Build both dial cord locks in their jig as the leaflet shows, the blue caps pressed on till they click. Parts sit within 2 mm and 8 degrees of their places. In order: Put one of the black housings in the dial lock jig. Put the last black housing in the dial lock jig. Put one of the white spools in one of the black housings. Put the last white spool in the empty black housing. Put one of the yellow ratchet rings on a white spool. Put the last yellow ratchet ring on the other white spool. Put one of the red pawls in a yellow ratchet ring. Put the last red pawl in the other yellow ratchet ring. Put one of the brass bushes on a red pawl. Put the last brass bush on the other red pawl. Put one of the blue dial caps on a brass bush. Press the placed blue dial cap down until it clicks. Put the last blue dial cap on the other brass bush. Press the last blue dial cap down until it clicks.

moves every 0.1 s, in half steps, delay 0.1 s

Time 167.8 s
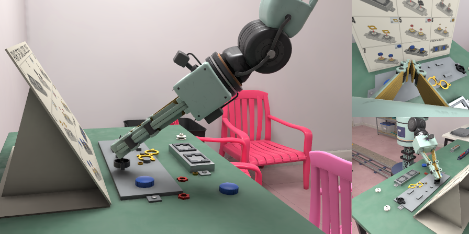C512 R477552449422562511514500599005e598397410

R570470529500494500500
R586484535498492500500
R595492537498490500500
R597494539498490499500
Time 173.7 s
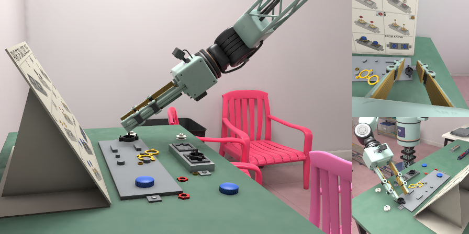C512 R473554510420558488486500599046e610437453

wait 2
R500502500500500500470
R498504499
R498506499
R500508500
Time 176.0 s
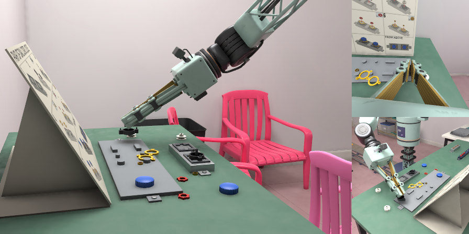C512 R474547510419559491489501599005e610431451

R524450482493524487500
R527474477492530483500
R527490477492532481500
R524502478492532481500
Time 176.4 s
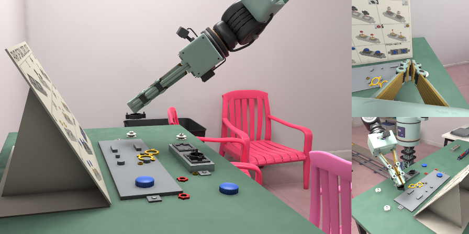C512 R479542506424565502508506599005e611413443

R524502482492534483500
R524502482494534485500
R524502480497536486500
R522504480497536486500
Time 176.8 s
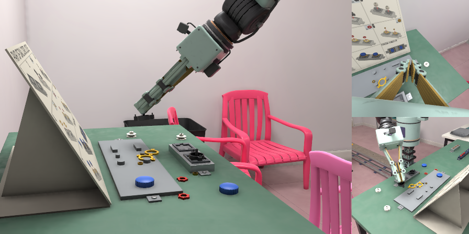C512 R484543503432571516532509594005e609403434

R522502480499538488500
R523502482501538487500
R523502482502538489500
R524504480502538491500
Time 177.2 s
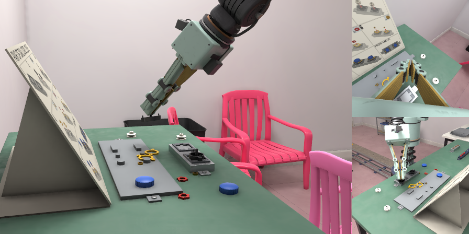C512 R488542499443576532556508582005e606397424

R524506482504538493500
R526508479507538494500
R524502482509538496500
R523500482510538498500
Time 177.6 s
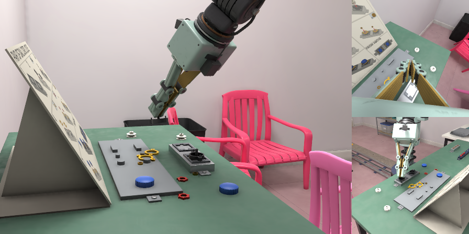C512 R492543496455576548576504565005e602394414

R524502482510538498500
R523502482510538500500
R522502480513538501500
R524502482515536501500
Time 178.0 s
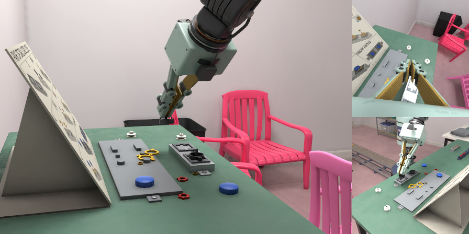C512 R498543493469572562590501544005e596395405

R524502480517536502500
R527500477517536502500
R529504477517536504500
R531518476517532502500
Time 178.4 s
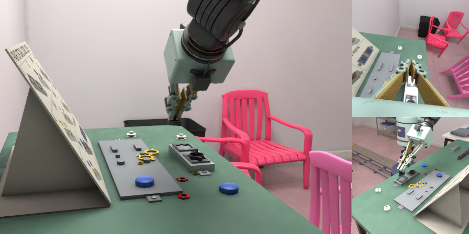C512 R504543488483564575598501521005e590399396

R529534477515528501500
R519546483512520499500
R508548492
R501536498501504498500
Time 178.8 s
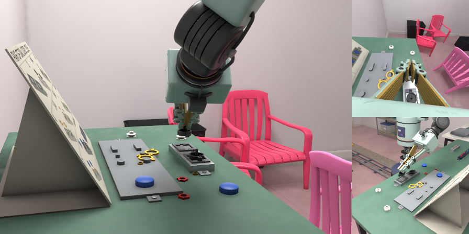C512 R508551485494558581600500507005e583409392

R500518500
R500510500
R500508500
hold
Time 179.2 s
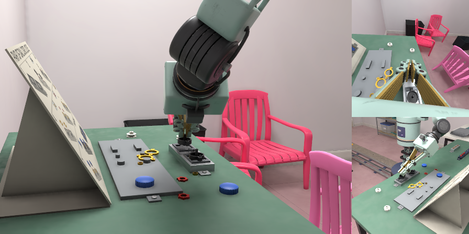C512 R508554485495559581600500507005e582412392

hold
hold
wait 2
R500502500500498502500
R500504498499498502500
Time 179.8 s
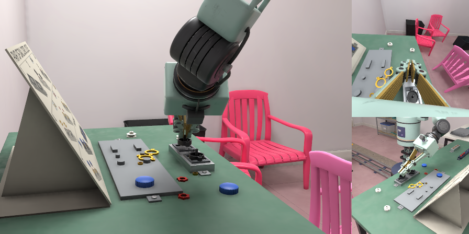C512 R508554485494559581600500507005e582411392

R500508498
R500512498
R500512500
R500508500
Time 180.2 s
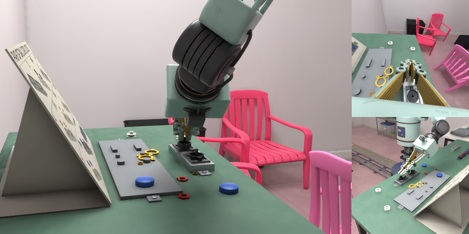C512 R508556485493559581600501508005e581412392

R500506498
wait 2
R500500498
R500494498
R500490500500500498500
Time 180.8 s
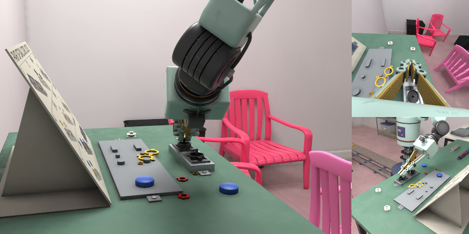C512 R508556485493559581600501508005e581412392

R500488500
hold
hold
hold
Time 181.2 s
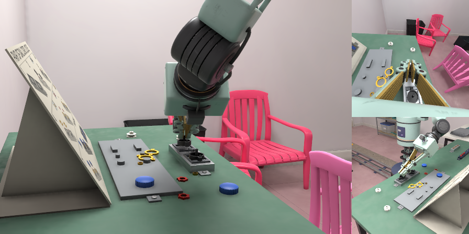C512 R508554485494559581600500508005e582411392

hold
hold
R500502500502498500500
R500504500502496500500
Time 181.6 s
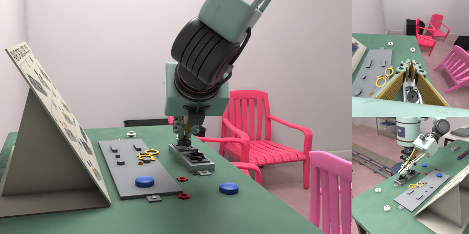C512 R508554485494559581600500508005e582411392

R500508500
R500508500
R498508500
R500506500
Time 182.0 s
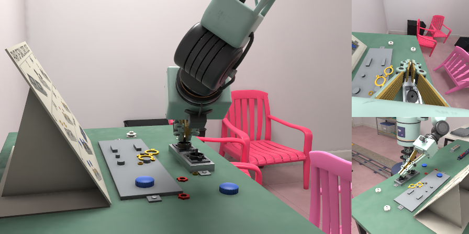C512 R508556485493558581600500509005e581413392

R500504500
hold
hold
R500498500
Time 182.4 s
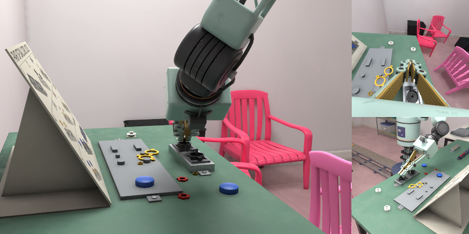C512 R508556485493558581600500509005e581413392

R500494500
R500490500
R500488500
hold
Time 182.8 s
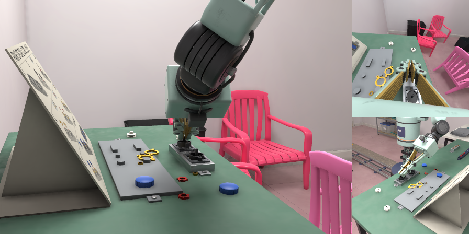C512 R508554485492558581600500509005e582411392

hold
hold
hold
hold
R500502500498498500500
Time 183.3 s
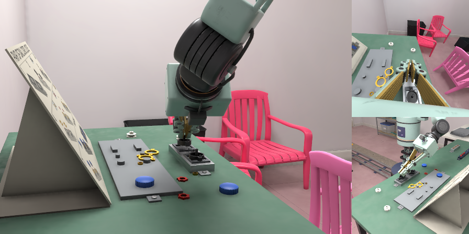C512 R508554485493558581600500509005e582411392

R500504500498496500500
R500506500
R500510500
R500510500
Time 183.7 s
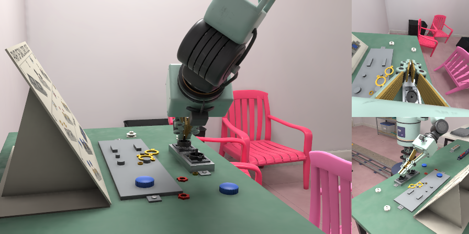C512 R508555485491559580599500511005e582411393

R500510500
hold
hold
hold
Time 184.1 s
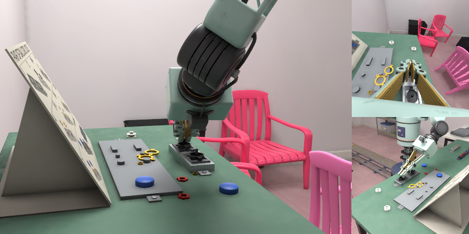C512 R508556485491559581599500511005e582412393

R500502500500500500510
R500502500500500500508
hold
hold
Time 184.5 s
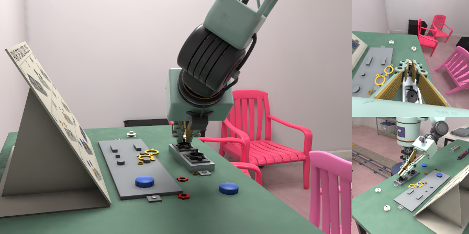C512 R508557485491559581599500511015e582412393

hold
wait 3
R500488500
R499476502
R496456507500498500500
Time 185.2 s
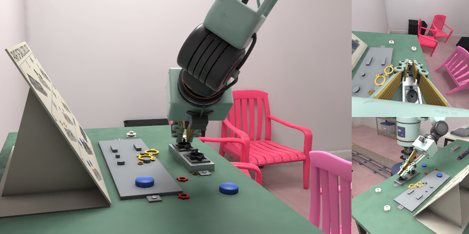C512 R508555485491558581599500511014e582410393

R488448517500494500500
R470458538500486500500
R450480559500480500520
R438502576500474500500
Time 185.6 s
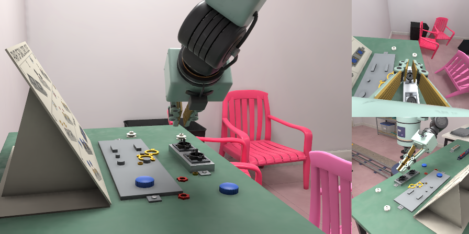C512 R503546490486559580598500518014e586406397

R434506579500470502500
R433506582501468504500
R431508582501468504500
R431510584501468504500
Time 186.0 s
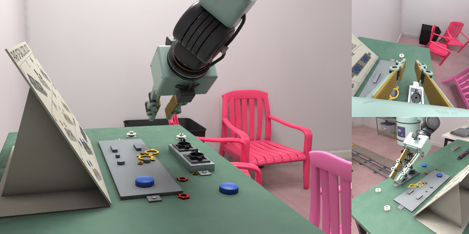C512 R489547506472559576593499536034e588414409

R433510582503468503500
R439516574503470503500
R449524563501474506500
R465534543501480506500
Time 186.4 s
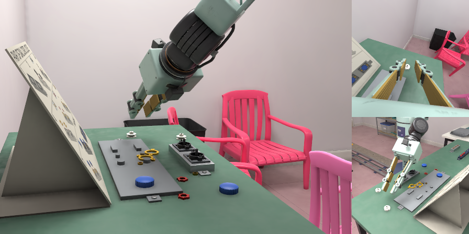C512 R476550522458559569585498553034e589424420

R481536523
R489528507503494503500
R495516503
R499510502
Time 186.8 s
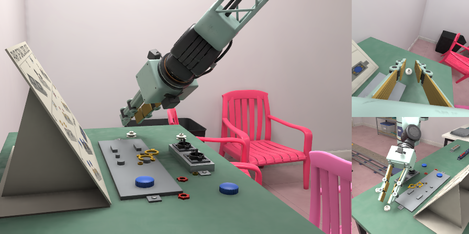C512 R472556526453557567581500558034e589431424

hold
R500504500
hold
hold
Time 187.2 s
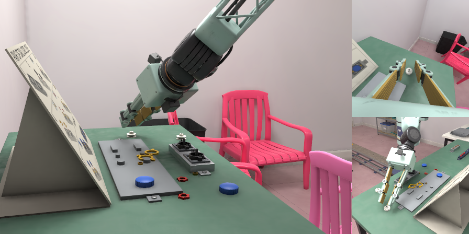C512 R472557527452557567581500558034e589431424

hold
hold
R500502500500500500485
R500504498500502500500
R500506498
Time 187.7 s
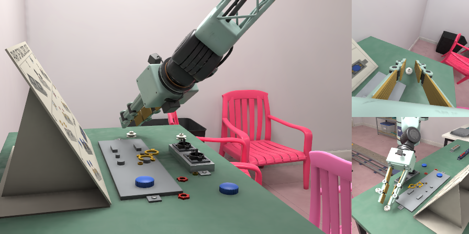C512 R472558526452557567581500558034e589432424

R500508498
R500512500
R500516500
R500514500
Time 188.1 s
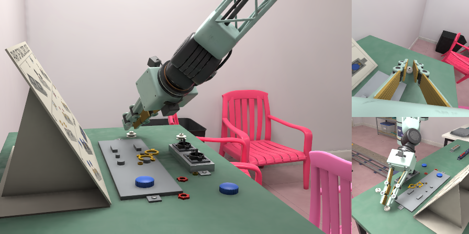C512 R472560526453557567582500558019e588433424

R500510500
R500506500
hold
hold
